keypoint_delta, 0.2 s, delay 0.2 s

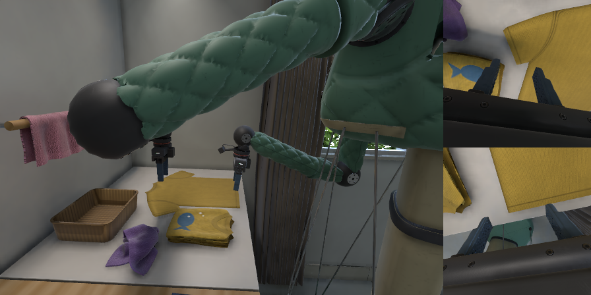R 73 388 906, -12 99 1, 4 0 100, 87. L -220 333 834, 0 100 0, 4 0 100, 54. Base. Camera 494, 1 25 97, 100 -3 0

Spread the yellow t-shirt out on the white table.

R496526500511500515510501484 L495546499500500494500501506 B500500500
